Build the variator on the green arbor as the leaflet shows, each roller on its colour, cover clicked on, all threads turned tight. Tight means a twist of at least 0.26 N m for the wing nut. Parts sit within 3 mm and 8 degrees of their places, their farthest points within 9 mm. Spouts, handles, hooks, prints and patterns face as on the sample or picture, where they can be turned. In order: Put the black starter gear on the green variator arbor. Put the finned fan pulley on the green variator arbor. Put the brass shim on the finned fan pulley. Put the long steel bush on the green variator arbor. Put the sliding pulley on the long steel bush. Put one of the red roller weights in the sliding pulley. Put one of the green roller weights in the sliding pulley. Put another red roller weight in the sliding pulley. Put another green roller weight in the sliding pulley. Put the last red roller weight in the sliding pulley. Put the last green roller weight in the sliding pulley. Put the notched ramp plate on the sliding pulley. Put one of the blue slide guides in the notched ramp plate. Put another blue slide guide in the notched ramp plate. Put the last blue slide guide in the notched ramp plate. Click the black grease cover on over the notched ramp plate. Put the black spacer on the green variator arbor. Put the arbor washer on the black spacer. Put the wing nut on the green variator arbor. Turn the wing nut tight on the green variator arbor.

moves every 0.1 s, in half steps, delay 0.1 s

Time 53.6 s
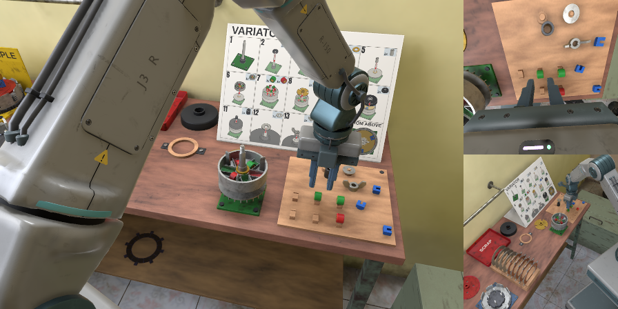C540 R541631382499600501597501474024e491511344

R500516500
R500530500
R500538500
R500532500
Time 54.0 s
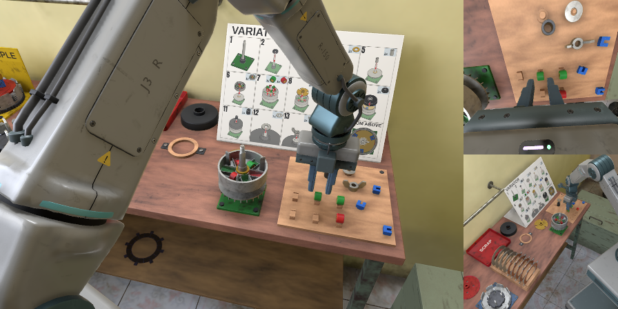C540 R541636382499600501597501474024e493513345

R500522500
R500512500500500498483
R500504500
R500502498
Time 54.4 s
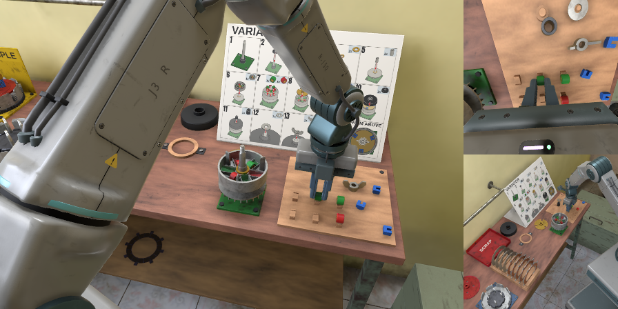C540 R541639382500600501597500474013e493515346

hold
hold
R494474499500498502500
R486442500498494502500
R460414501500480500500
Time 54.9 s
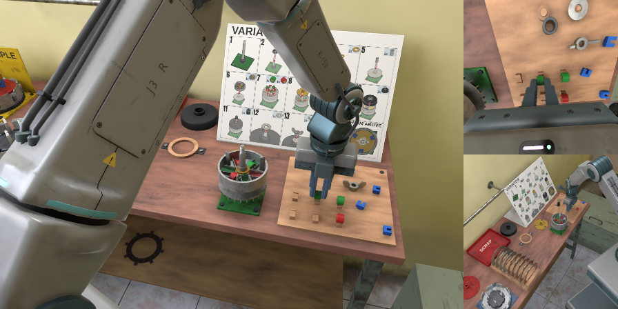C540 R540634382499600501597501476013e491512344

R431408498500466500500
R407416497500456500500
R395430497498452500500e428434458
R387448498498454500500
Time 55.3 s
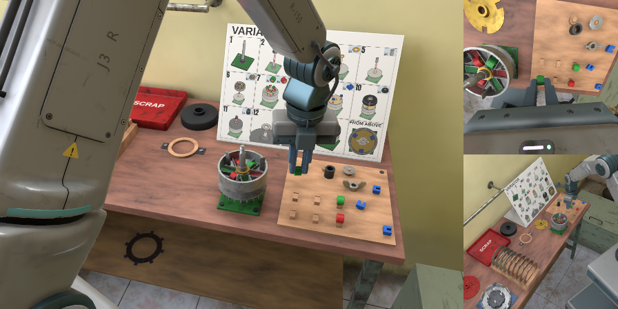C540 R522617381500600501600500504013e479497335

R387464500498460500500
R413490499500474500500
R443512499500486500500
R474516499
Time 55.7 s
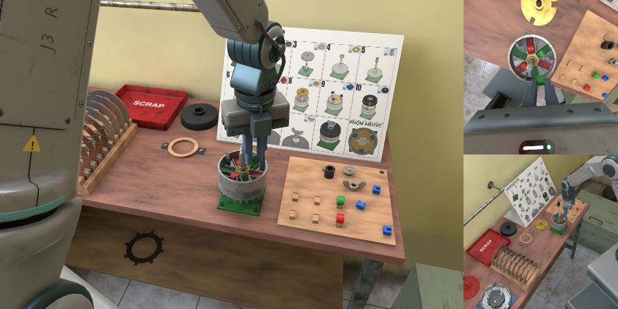C540 R504614381501600501597499525013e469491331

hold
R500500500500500502500
hold
hold
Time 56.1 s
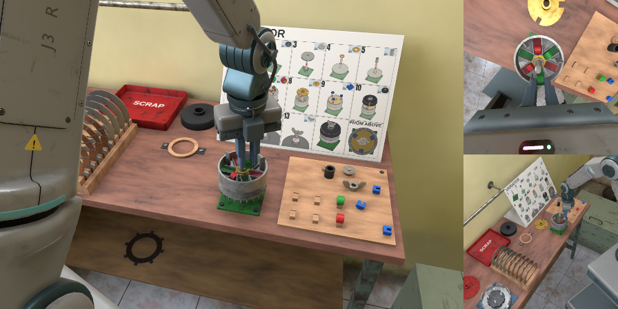C540 R503615381500600500597500526013e470491331

R500518500
R500534500
R500540500
R500536500
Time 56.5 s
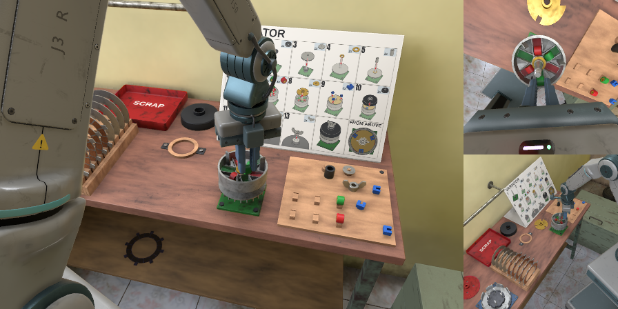C540 R503620381500600500597500525013e471493334

R500532500
R500526500
R500514500
hold
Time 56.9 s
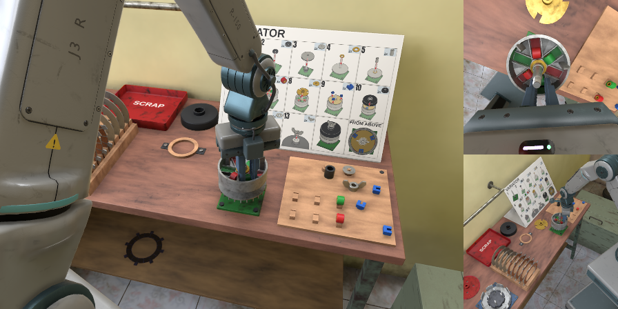C540 R503625381500600500597500525013e473496337

hold
hold
hold
R500500500500500500510
R500500500500500500503
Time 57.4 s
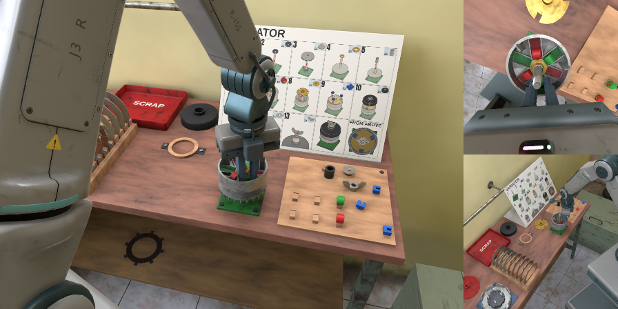C540 R503625381500600501597500525013e473496337

R502496500
R504474500
R506452501
R508442501
